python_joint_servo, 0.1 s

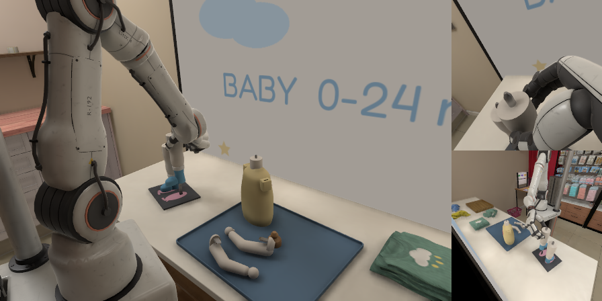R joints -30 8 134 108 41 -87, 439 432 234, -25 76 -60, 95 31 -1, 48, tips 22 31 176, 34 102 178, 9 101 178, -15 61 80, -31 60 72. Torso joints 567. Base. Camera 40 -557 618, 49 79 -37, 84 -55 -6
arm.servo_j([-0.518, 0.146, 2.346, 1.882, 0.710, -1.517])
arm.gripper.move(0.048)
arm.move_thumb(0.022, 0.031, 0.176)
arm.move_index(0.034, 0.102, 0.178)
arm.move_middle(0.009, 0.101, 0.178)
arm.move_ring(-0.015, 0.061, 0.080)
arm.move_little(-0.031, 0.060, 0.072)
torso.move(0.567)
base.move(0.000, 0.000, 0.000)

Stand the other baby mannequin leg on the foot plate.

arm.servo_j([-0.537, 0.187, 2.336, 1.944, 0.753, -1.589])
arm.gripper.move(0.034)
arm.move_thumb(0.025, 0.062, 0.169)
arm.move_index(0.032, 0.086, 0.175)
arm.move_middle(0.008, 0.085, 0.173)
arm.move_ring(-0.014, 0.061, 0.079)
